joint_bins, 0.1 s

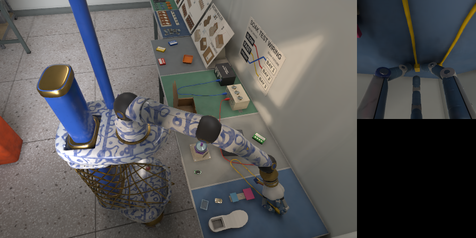R joints 30 75 20 59 -79 36 32, 703 -337 821, 34 -51 -79, 94 13 32, 25, tips 0 -20 146, 18 10 147, -18 10 146. Torso joints 585. Base. Camera 208 -567 1808, 6 60 -80, 100 -5 4

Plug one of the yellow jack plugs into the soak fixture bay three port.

128 128 128 128 128 128 128 26 128 129 128 127 128 128 129 128 128 128 128 128 128
